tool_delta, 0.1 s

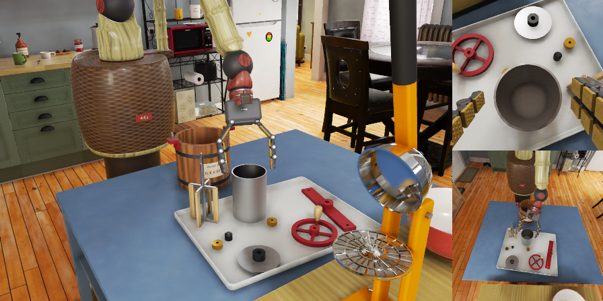R 46 441 939, 8 87 -49, -99 1 -14, 114. Base. Camera 1435, -1 38 92, 100 3 0

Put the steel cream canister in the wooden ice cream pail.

R500499501500500500464
